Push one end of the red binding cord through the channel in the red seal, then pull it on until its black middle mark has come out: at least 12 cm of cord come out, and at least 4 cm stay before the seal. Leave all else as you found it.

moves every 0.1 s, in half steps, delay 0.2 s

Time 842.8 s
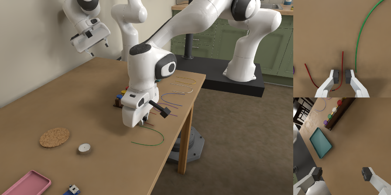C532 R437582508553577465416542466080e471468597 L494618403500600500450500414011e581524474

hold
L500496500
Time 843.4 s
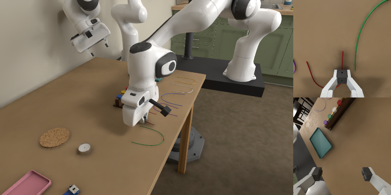C532 R437582508553577465416542466080e471468597 L494616403499600499452499412000e581523475

L497416499495460508500
L497410499496452509500
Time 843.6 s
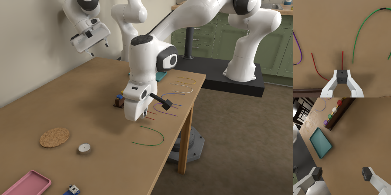C532 R437582508553577465416542466080e471468597 L494609403497600498461497408000e582519476

L497412502497446511500
L495420503498442513500
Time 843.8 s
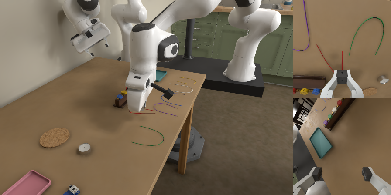C532 R437582508553577465416542466080e471468597 L494599403495600495478494403000e583513479

L494434506500438512500
L495446503500436512500
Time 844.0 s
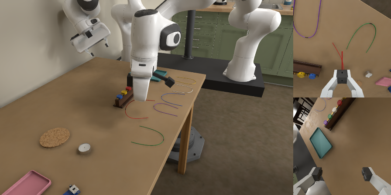C532 R437582508553577465416542466080e471468597 L493590403491599493500493400000e585507482

L493460504501436513500
L493470504504436514500
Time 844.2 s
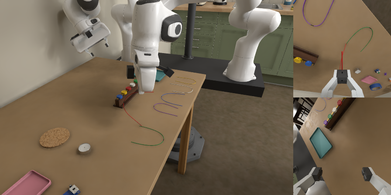C532 R437582508553577465416542466080e471468597 L493583404488599491524494403000e586503485

L492480507507438515500
L491488508508438514500
